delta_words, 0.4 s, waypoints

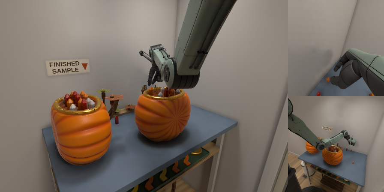R 55 248 1025, -33 91 25, 61 0 79, 9, tips 19 36 149, 21 76 150, 8 52 89, -13 49 80. Base. Camera 414, 1 31 95, 100 -2 0

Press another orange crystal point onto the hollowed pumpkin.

R left 4 down 101 away 31 tipaway 1 cw 1 close 1t500500500i500499500m500500500r500500499 B500500500
